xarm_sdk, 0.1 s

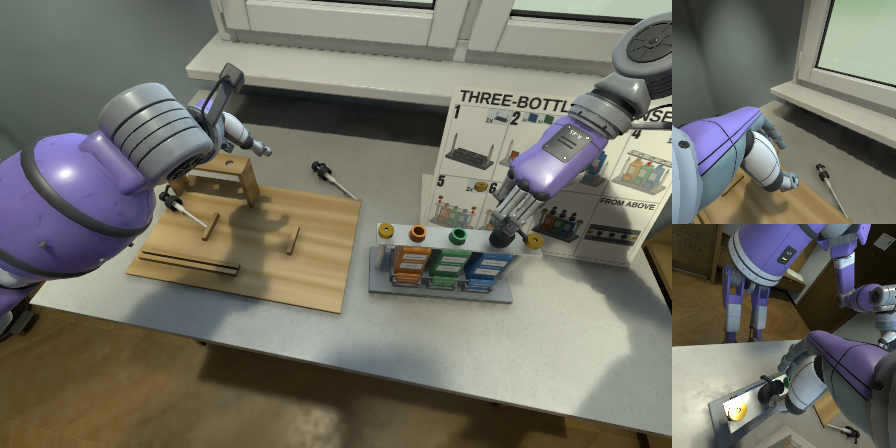R 436 -250 208, 0 1 -100, -58 82 1, 38, tips 15 20 125, 23 73 126, 6 73 125, -10 40 66. L 541 156 244, 44 -44 -78, -71 -70 0, 26, tips 15 -18 125, 15 -75 125, 6 -43 74, -10 -40 66. Base. Head 3 54. Camera 149 4 571, 58 3 -81, 5 -100 0
right.set_servo_cartesian([435.8, -249.8, 207.5, 179.5, 0.2, -144.7])
right.set_gripper_position(336)
right.move_thumb(14.8, 20.3, 124.6)
right.move_index(23.5, 73.1, 125.5)
right.move_middle(6.4, 73.4, 125.4)
right.move_ring(-9.8, 40.5, 65.8)
left.set_servo_cartesian([540.6, 156.1, 244.0, -179.8, -38.8, -45.4])
left.set_gripper_position(232)
left.move_thumb(15.1, -18.1, 124.7)
left.move_index(15.2, -75.3, 125.2)
left.move_middle(6.4, -43.3, 74.3)
left.move_ring(-9.8, -39.9, 66.0)
base.move(0.0, 0.0, 0.0)
head.move(2.9, 54.3)

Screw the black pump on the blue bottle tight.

right.set_servo_cartesian([435.4, -250.2, 204.3, 179.9, -0.1, -118.9])
right.set_gripper_position(341)
right.move_thumb(15.0, 20.2, 124.6)
right.move_middle(6.4, 73.6, 125.4)
right.move_ring(-9.8, 40.7, 65.7)
left.set_servo_cartesian([540.7, 156.3, 244.1, -179.9, -38.9, -45.4])
left.set_gripper_position(236)
left.move_index(15.2, -74.6, 125.2)
left.move_middle(6.5, -43.3, 73.8)
left.move_ring(-9.8, -39.9, 66.1)
base.move(0.0, -0.1, 0.0)
head.move(2.8, 54.2)
